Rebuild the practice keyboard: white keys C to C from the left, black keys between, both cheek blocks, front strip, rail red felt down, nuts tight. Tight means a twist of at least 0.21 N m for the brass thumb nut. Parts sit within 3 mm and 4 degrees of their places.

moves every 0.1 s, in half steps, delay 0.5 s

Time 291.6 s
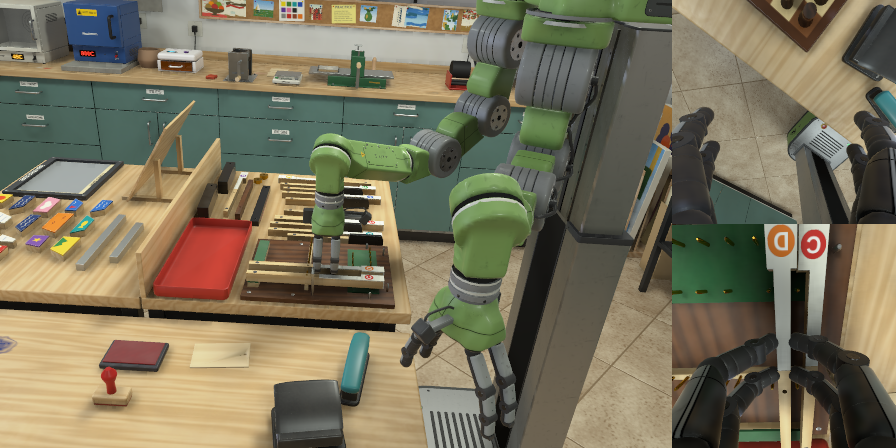C527 R500655509500600500498500400007t518489646i518512646m482512646r482488646e560603555 L543626387500600500443500582126t518574647i518426647m482426647r482574647e576585453

Rt500496500i500504500m500503500r500497500
Rt500497500i500503500r500498500
R501496502
R501490502i500502500r500499500
R502480510m500501500
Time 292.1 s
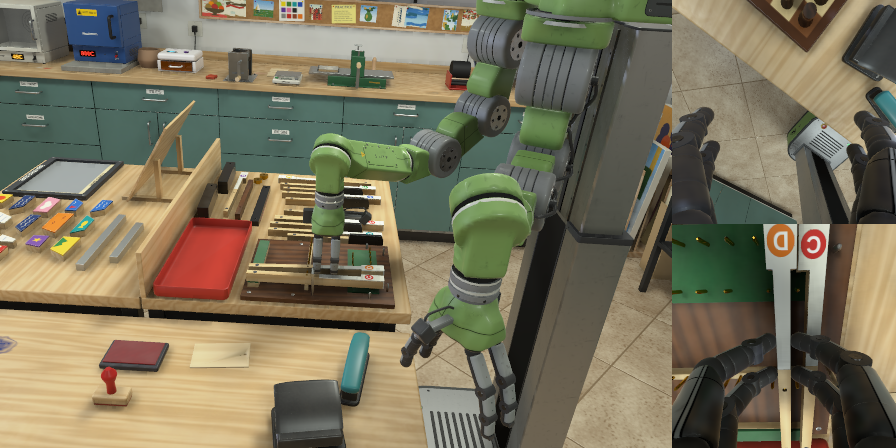C527 R500655509500600500498500400013t518486646i518514647m482514646r482486646e560603555 L543626387500600500443500582126t518574647i518426647m482426647r482574647e576585453

R501470525m500501500
R499454552t500501500i500497500m500497500r500502500
R495436586t500505498i500491497m500491497r500508497
R494438612t500501500i500498500m500498500r500502500
R493460630i500501501m500502501r500498501
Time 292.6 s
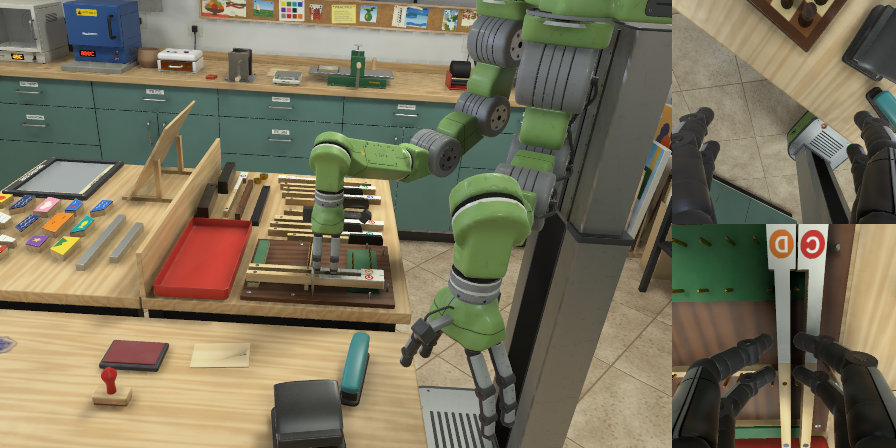C527 R499654509500600500499500400019t518483646i518517646m482517646r482483646e560603555 L543626387500600500443500582126t518574647i518426647m482426647r482574647e576585453

R493484636r500496502
R492496638t500499501m500503501
R491500641504502499500
R493500640i500501500
R493500640
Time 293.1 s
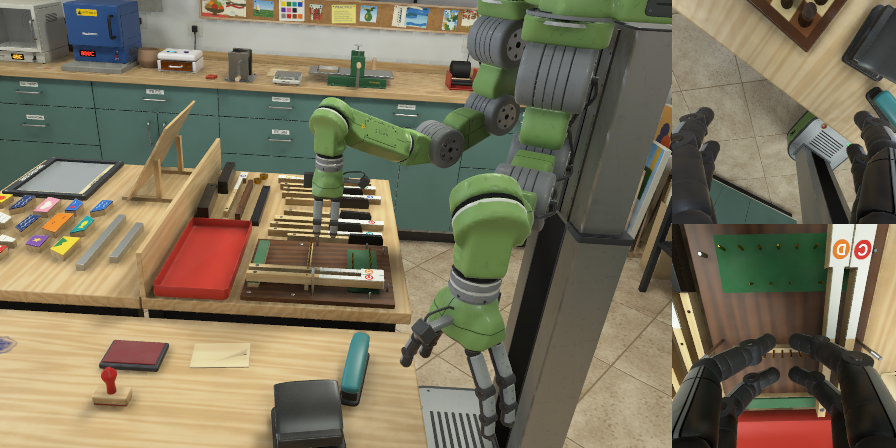C527 R498641529499600499498499400012t518485645i518513645m482512645r482487645e563600563 L543626387500600500443500582126t518574647i518426647m482426647r482574647e576585453

R493500640
R493500640502502499500
R495502641
R494500642
R493500640
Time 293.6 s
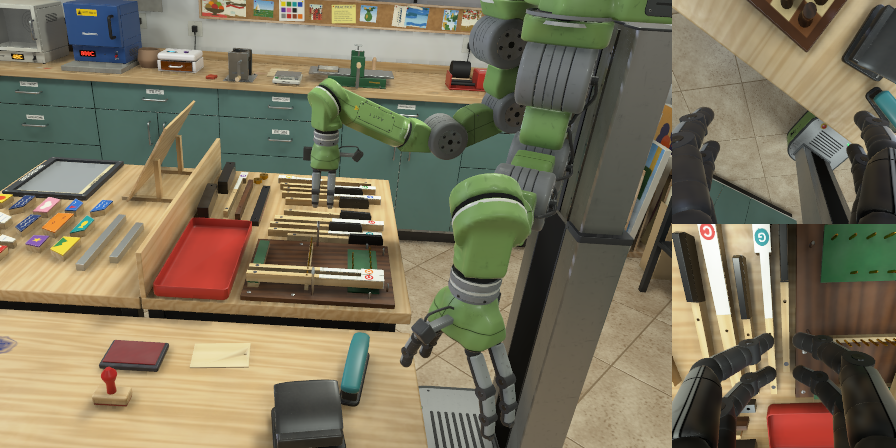C527 R496639565500600499498499400017t518484647i518516647m482516647r482484646e569599576 L543626387500600500443500582126t518574647i518426647m482426647r482574647e576585453

R495500640
R497502639503502501500
R497514639e471478552 Le500502500
R495534640
R494554633
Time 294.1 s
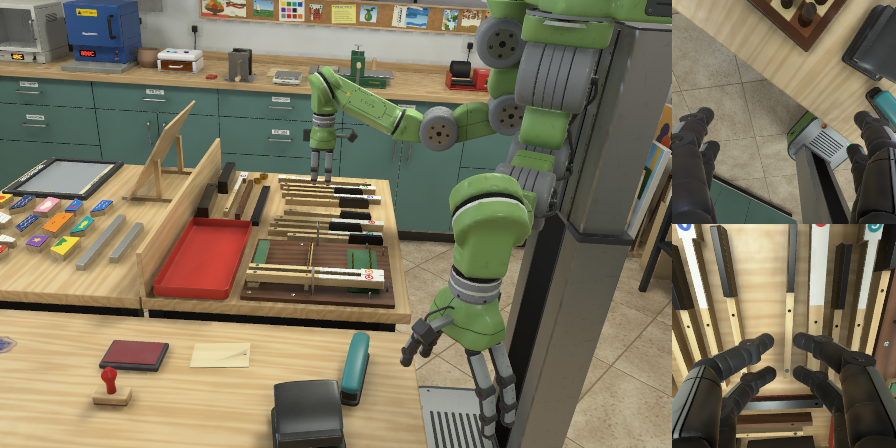C527 R494639598500600499497499400017t518484647i518517647m482516647r482484647e568597586 L543626387500600500443500582126t518574647i518426647m482426647r482574647e576585453

R497570624
R499566601
R499548569
R499528537
R501510514
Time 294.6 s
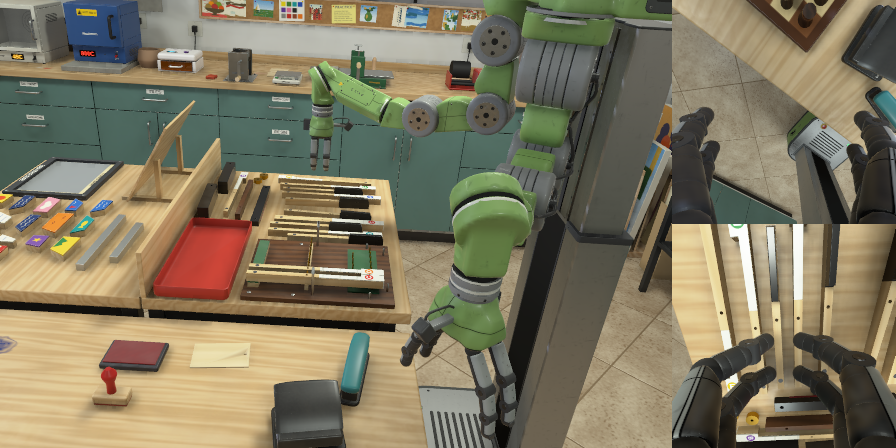C527 R493644638501600499496499400017t518484647i518517647m482516647r482484647e560593600 L543626387500600500443500582126t518574647i518426647m482426647r482574647e576585453

hold
R502498499501502502500
hold
hold
R500510500
